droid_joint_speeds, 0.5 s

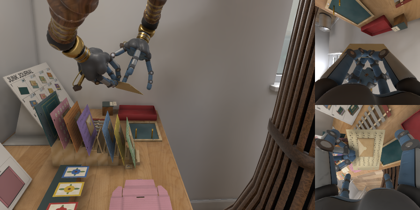R joints -52 88 116 121 127 93 -95, 611 -122 253, 23 48 -85, -89 -25 -38, 195, tips 0 -109 179, 108 0 179, 0 108 179, -108 0 179. L joints 33 73 -105 80 -48 58 47, 645 -52 245, -33 -74 -59, 82 9 -57, 1, tips 0 10 178, 10 0 178, 0 -11 178, -11 -1 178. Torso joints 509. Base. Camera 317 799 434, 15 -94 -30, -98 -18 6

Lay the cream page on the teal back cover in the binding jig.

[0.00, -0.02, 0.05, -0.06, 0.05, -0.04, 0.03, 0.00, 0.000, 0.000, 0.000, 0.000, 0.000, 0.000, 0.000, 0.000, 0.000, 0.000, 0.000, 0.000, 0.00, 0.00, 0.00, 0.00, 0.00, 0.00, 0.00, 1.00, 0.000, 0.000, 0.000, 0.000, 0.000, 0.000, 0.000, 0.000, 0.000, 0.000, 0.000, 0.000, 0.000, 0.000, 0.000, 0.000]
